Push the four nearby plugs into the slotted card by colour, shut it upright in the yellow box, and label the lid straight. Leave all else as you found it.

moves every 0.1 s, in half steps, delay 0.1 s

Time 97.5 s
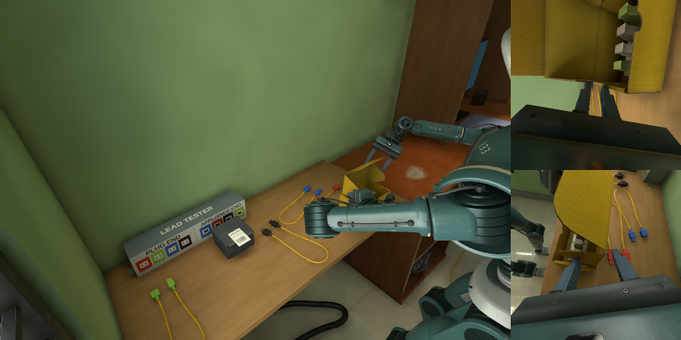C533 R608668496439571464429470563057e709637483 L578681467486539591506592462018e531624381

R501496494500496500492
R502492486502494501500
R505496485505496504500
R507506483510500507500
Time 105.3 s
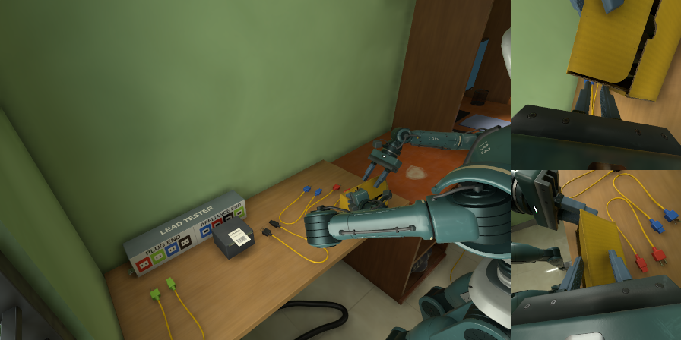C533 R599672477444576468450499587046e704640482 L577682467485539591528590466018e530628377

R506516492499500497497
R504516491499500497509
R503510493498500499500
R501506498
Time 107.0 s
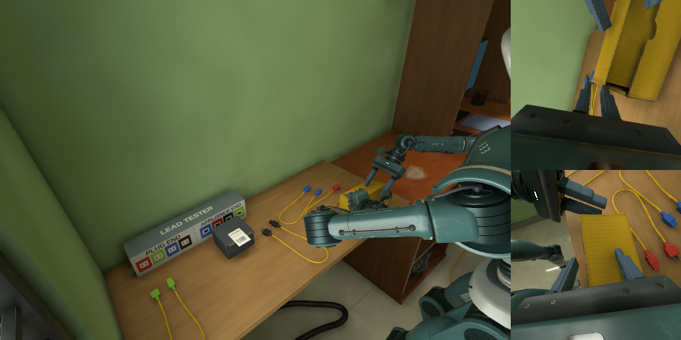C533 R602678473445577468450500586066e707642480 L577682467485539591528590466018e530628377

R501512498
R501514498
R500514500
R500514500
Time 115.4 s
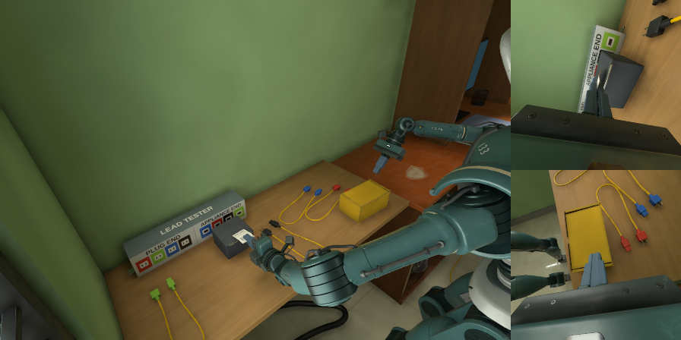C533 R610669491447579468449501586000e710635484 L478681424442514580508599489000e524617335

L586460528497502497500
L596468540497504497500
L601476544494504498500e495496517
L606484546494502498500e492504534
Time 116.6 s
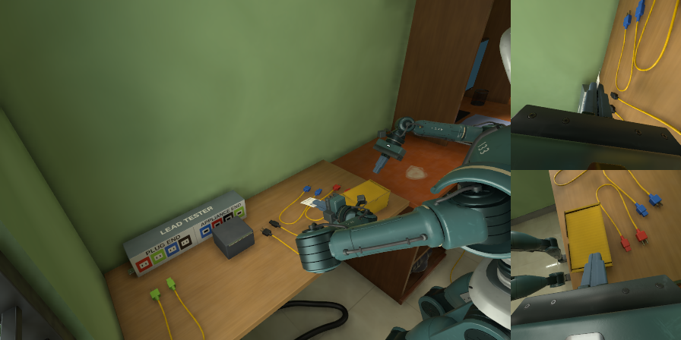C533 R610669491447579468449501586000e710635484 L543670450448527581515596477000e523622356

L606504546494504498500e536540594
L606504546494502498500e546540596
L605506544495502496500e554540591
L605506544495502496500e561538585
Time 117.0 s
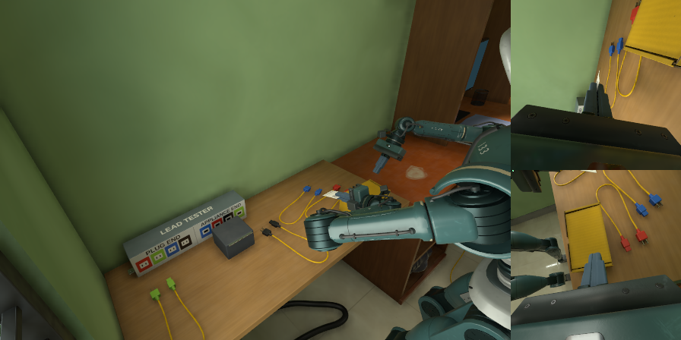C533 R610669491447579468449501586000e710635484 L566671460450532580517595473000e531630376

L605506545494502498500e570534580
L607506544494502498500e576530576
L602506542495502496500e575526568
L578506532495502496500
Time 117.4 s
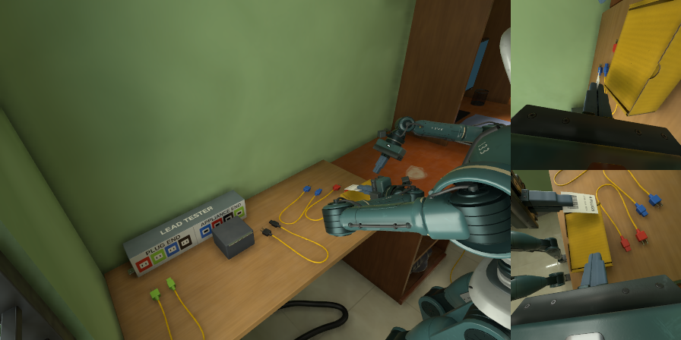C533 R610669491447579468449501586000e710635484 L589673470452536580519593469000e546638395

L551504522
L526502511498502499500
L507500503
hold
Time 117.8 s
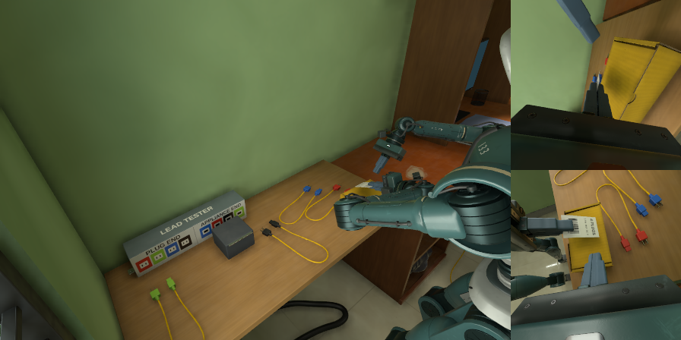C533 R610669491447579468449501586000e710635484 L599673474453539579520592467000e556641402

hold
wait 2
L498500499
hold
hold
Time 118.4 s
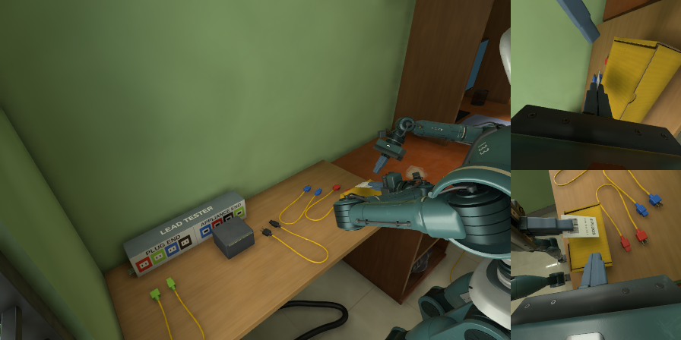C533 R610669491447579468449501586000e710635484 L599673474453539579520592467000e556641402

hold
L502516505
R496502498 L503534508502500501500
R479506489 L503538508
R458514477 L504530506
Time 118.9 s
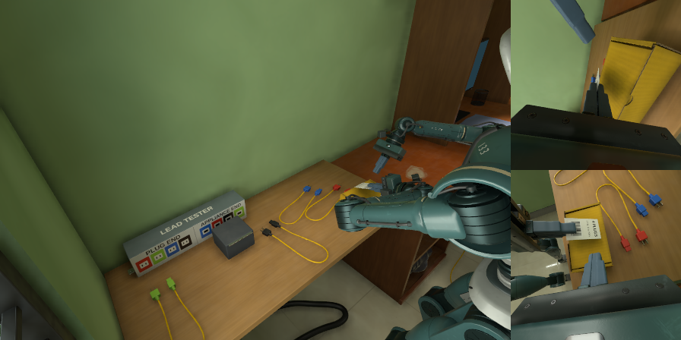C533 R610669491447579468449501586000e710635484 L599676475453538580520592467000e557642402

R441522470502500501500 L502516505
R437530468
R452538475
R470542483
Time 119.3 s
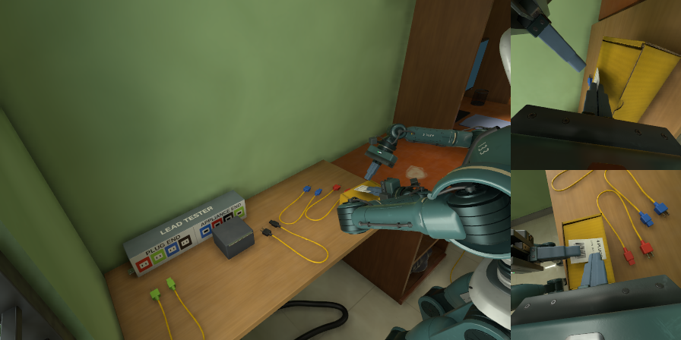C533 R598674485447579469449500586000e700639484 L599681476453537580519593468000e559644401

R483536488
R490524493
R494512498
hold
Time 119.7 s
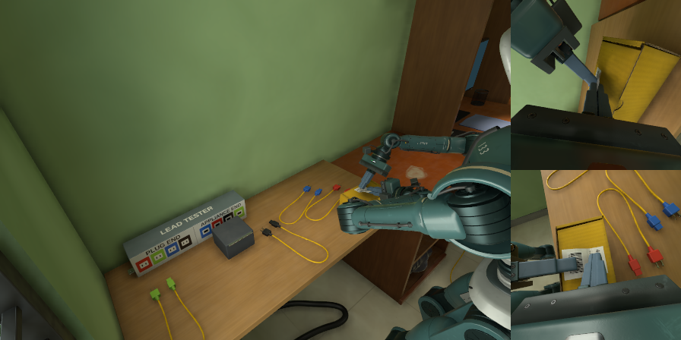C533 R594681483447579469449500586000e696643482 L599681476453538580519593468000e559644401

R500504500
hold
hold
R500504500
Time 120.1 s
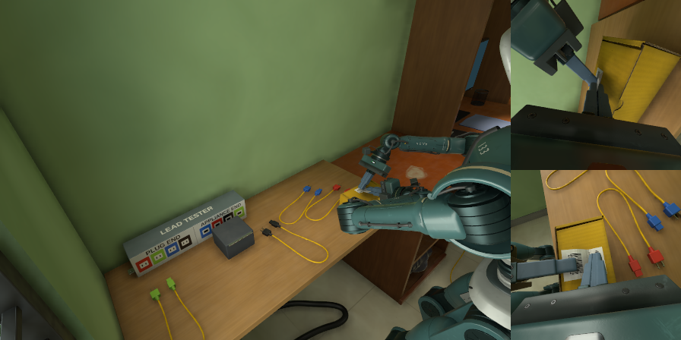C533 R593682482447579469449500586000e696643482 L599681476453538580519593468000e559644401

hold
R500506500
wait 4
L501494498502500501520
L501490498
L503488499
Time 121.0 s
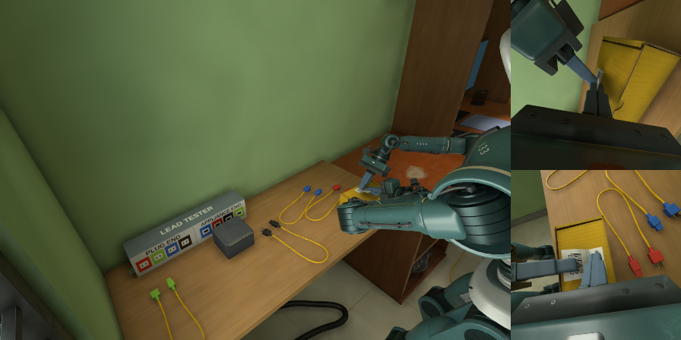C533 R593682482446578469449500586000e696643482 L599681476453537580519593468001e559644401

L503488499
hold
L498498499
L502502490e499496502
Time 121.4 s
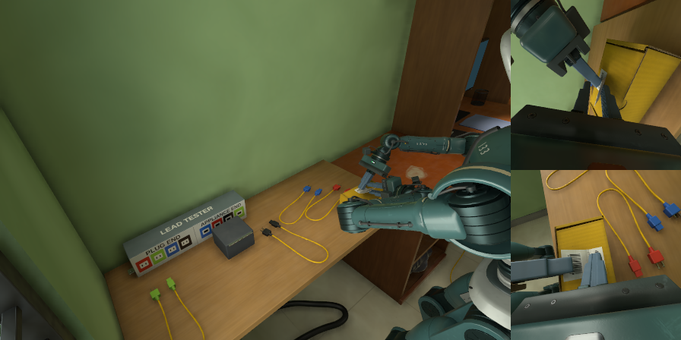C533 R593682482446578469449500586000e696643482 L600678476453537580519593468020e558643402

L510502478
L519500467
L523500462
L518502469
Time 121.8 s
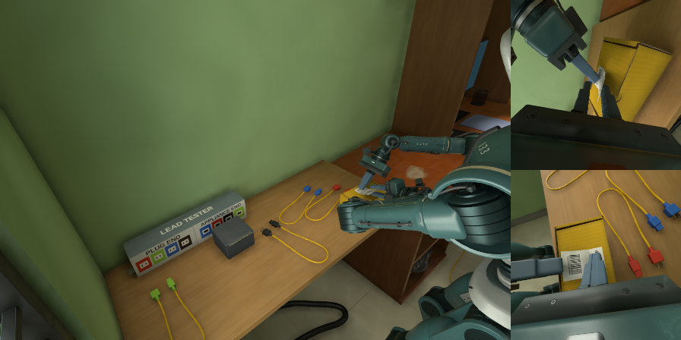C533 R593682482446578469449500586000e696643482 L602678471453537580519593468020e559644402

L511502479
L505500489
L502500496
hold
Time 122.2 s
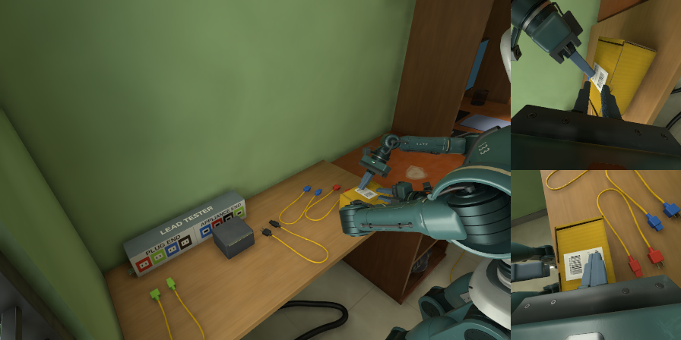C533 R593682482446578469449500586000e696643482 L605678466453537580519593468020e560646401

hold
R500498500
R500492500 L498500499500500500540
R501486498 L490494489500500500540
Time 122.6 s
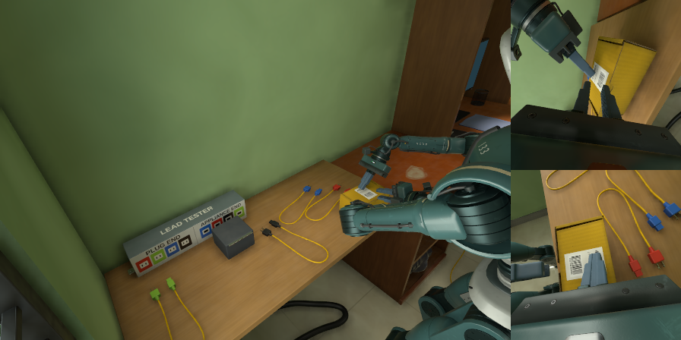C533 R593681482447579469449500586000e696643482 L605678466453537580519593468020e560646401

R505484493 L477486477500500500540
R512490477 L467478466500500500537
R519502467 L459474458e454480476
R516516474 L456472455e450476474
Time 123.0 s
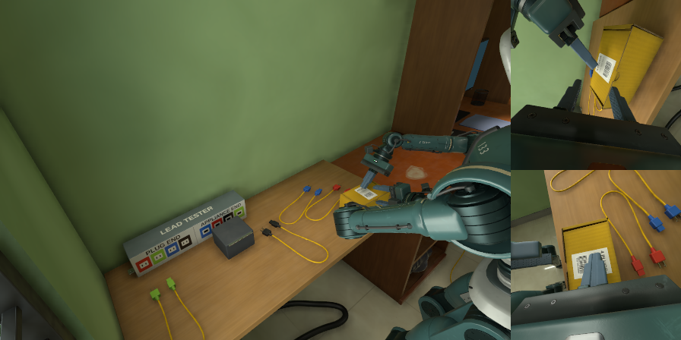C533 R595679479447579469450500586000e698642482 L599675460453537580519593468056e555645398

R506524492 L458474456
R500518500 L456474455500500500500
R500504500 L456474455
R502492496 L456474455
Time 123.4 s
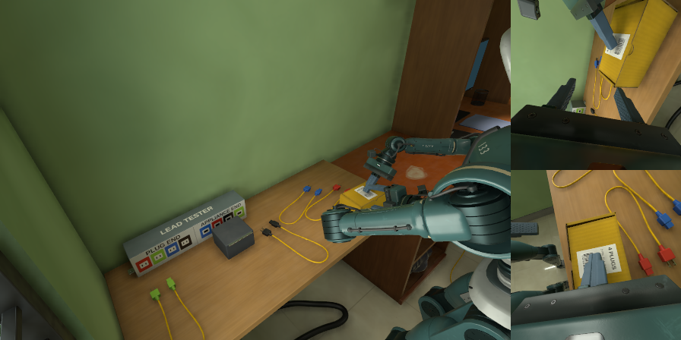C533 R596682477446578469450500586000e700643481 L590669450453537580519593468070e545640391

R504480491500500500500 L459474458e459474463
R512482477 L469480467e469476471
R519496467 L479486478
R515516476 L491494490
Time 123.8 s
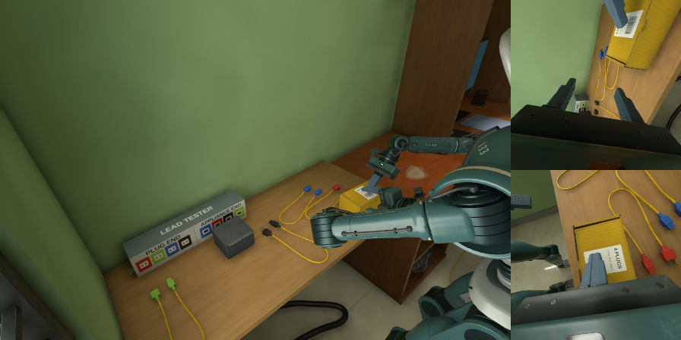C533 R598679473446579469450499586000e702643481 L582664442453537580519593468070e536635382

R506526492 L497498497
R501518498
R500506500
hold
hold
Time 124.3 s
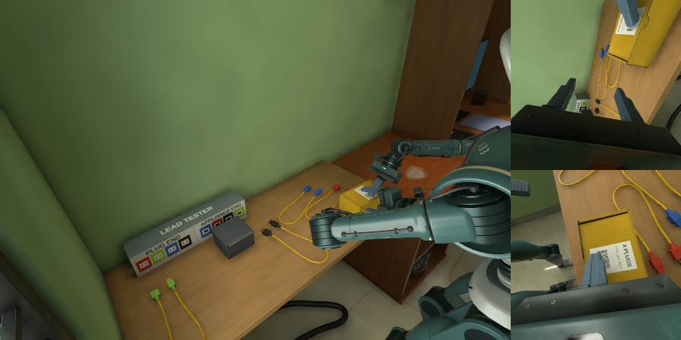C533 R599682472446578469450499586000e704644480 L582663441453537580519593468070e535634381

R510484502
R523460503498500499540
R541440507500500500540
R561434509500500500540
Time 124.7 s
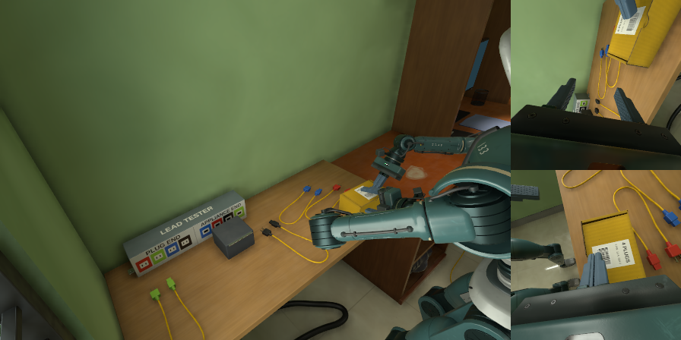C533 R603677472446578469450500586005e706642481 L582663441453537580519593468070e535634381

R578436512500500500540
R586442513500500500540
R590446513500500500540
R588450514498500499534
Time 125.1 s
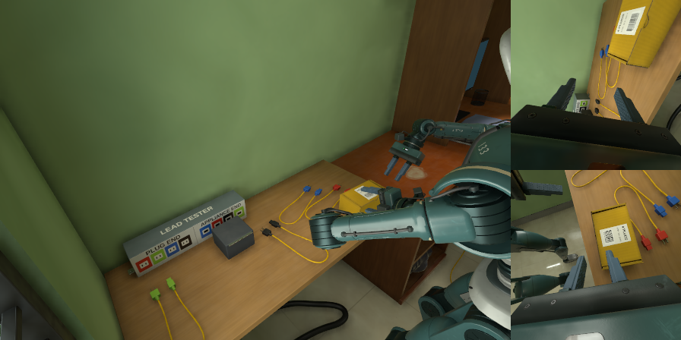C533 R620663475446579470450499587041e722632481 L582663441453537580519593468070e535634381

R570458511
R547472507
R523488503
hold
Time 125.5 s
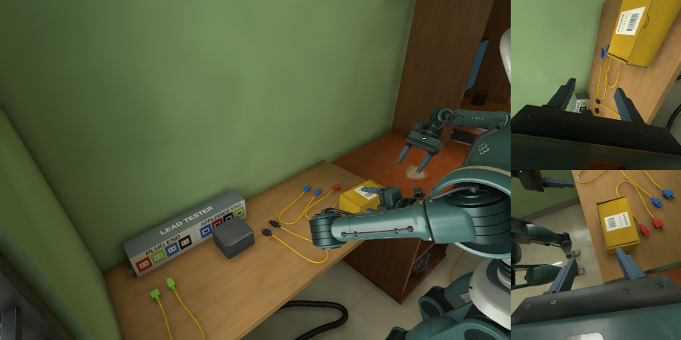C533 R633656477446579469450500587070e736621477 L582663441453537580519593468070e535634381

hold
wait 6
R500498500
hold
hold
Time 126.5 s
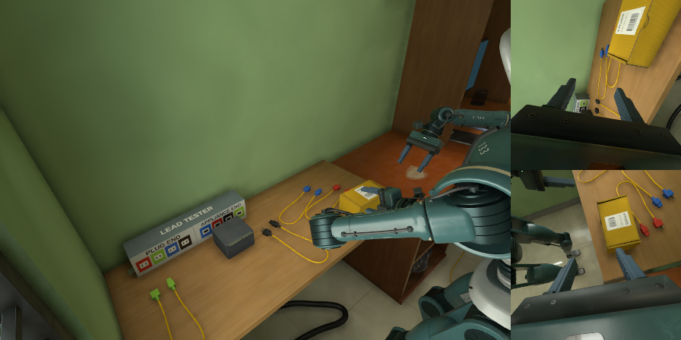C533 R634656477446579469450500587070e737620477 L582663441453537580519593468070e535634381

hold
hold
hold
hold
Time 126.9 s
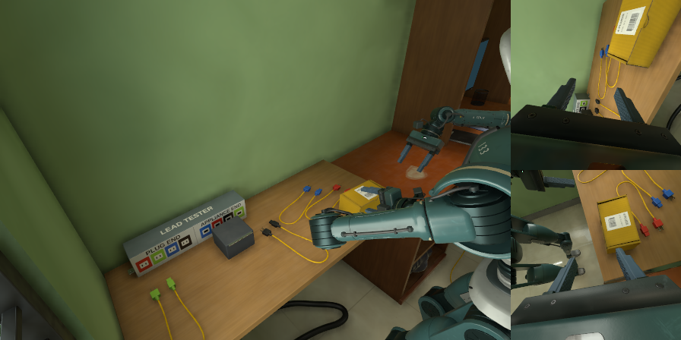C533 R634655477446579469450500587070e737620477 L582663441453537580519593468070e535634381

done
